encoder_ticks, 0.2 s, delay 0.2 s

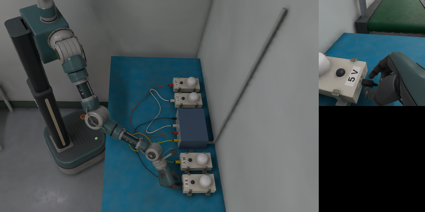R joints -3 41 48 51 -4 -37 97, 272 -842 801, 54 -36 -76, -56 -83 0, 11, tips 14 30 124, 15 66 126, 7 46 66, -10 42 57, -22 40 53. Torso joints 749. Base. Camera -192 -1138 2224, 37 43 -82, 83 -55 9
2013,2516,2592,2623,2007,1629,3155,11,14,30,124,15,66,126,7,46,66,-10,42,57,-22,40,53,749,0,0,2048

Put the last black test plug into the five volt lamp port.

1955,2502,2621,2720,2043,1572,3141,26,15,18,125,14,76,125,7,43,73,-10,40,66,-21,39,57,749,0,0,2048
